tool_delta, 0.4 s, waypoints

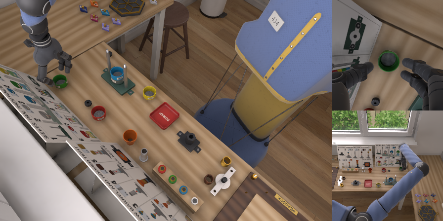R -352 815 627, 0 100 0, 41 0 91, 60, tips 0 -42 176, 15 41 178, -15 41 178. Base. Camera 1621, 9 85 51, 99 -11 0

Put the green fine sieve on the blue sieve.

R503500536500500500501t500500500i500500500m500500500 B500500500
